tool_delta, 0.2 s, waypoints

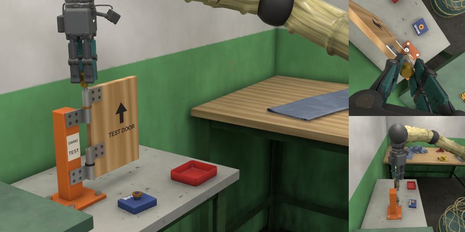R -205 249 1193, 0 100 0, -7 0 -100, 24. Camera 555, 0 28 96, 100 1 0

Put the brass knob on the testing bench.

R509501489500500504476
